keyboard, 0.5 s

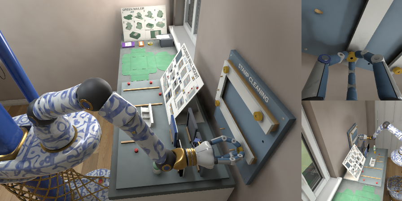R 274 577 364, 100 -6 8, -5 -99 -13, 19, tips 0 -18 146, 16 8 146, -15 9 146. Base. Camera 801, -3 67 74, 100 4 0

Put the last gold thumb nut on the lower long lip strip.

> f1 i55 q1 j7 x15 index -1 0 -1
